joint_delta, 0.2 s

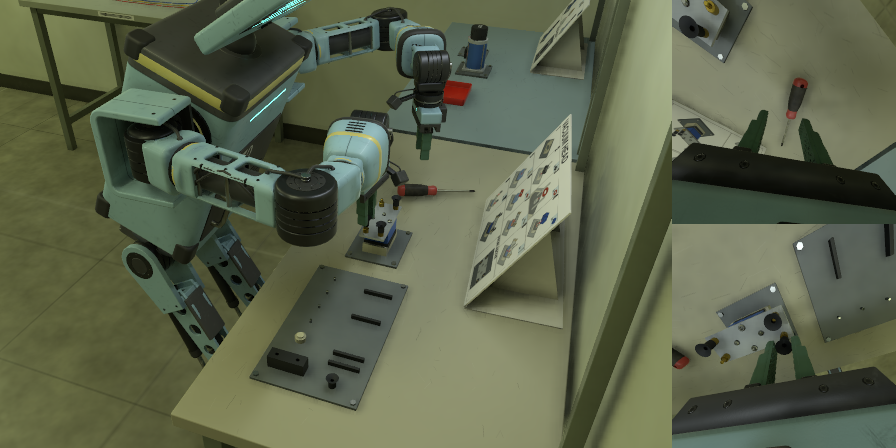R joints 114 19 -92 115 90 -86 106, 378 -16 114, 0 4 -100, -18 -98 -4, 21. L joints 118 57 -91 118 95 -92 -93, 431 257 148, -1 0 -100, -42 91 0, 44. Torso joints 440. Base. Camera 694 -1068 856, -28 77 -57, 94 35 1

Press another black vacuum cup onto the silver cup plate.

R496500499499498501448479 B500500500
